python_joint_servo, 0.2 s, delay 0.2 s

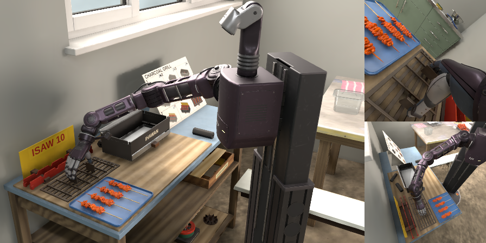R joints 62 44 -80 50 119 -47 -67, 586 -270 37, 2 3 -100, 61 79 4, 81, tips 14 -12 102, 17 97 99, 3 94 103, -11 94 100, -24 88 85. Torso joints 686. Base. Camera 489 1067 844, -20 -89 -41, -98 21 2
arm.servo_j([1.077, 0.762, -1.388, 0.865, 2.076, -0.829, -1.175])
arm.gripper.move(0.081)
arm.move_thumb(0.014, -0.012, 0.102)
arm.move_index(0.017, 0.097, 0.099)
arm.move_middle(0.003, 0.094, 0.103)
arm.move_ring(-0.011, 0.094, 0.100)
arm.move_little(-0.024, 0.088, 0.085)
torso.move(0.686)
base.move(0.000, 0.000, 0.000)

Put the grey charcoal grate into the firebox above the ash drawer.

arm.servo_j([1.232, 0.884, -1.462, 1.088, 2.023, -0.861, -0.976])
arm.gripper.move(0.080)
arm.move_thumb(0.011, 0.020, 0.105)
arm.move_index(0.017, 0.078, 0.105)
arm.move_middle(0.004, 0.079, 0.105)
arm.move_ring(-0.010, 0.087, 0.102)
torso.move(0.688)
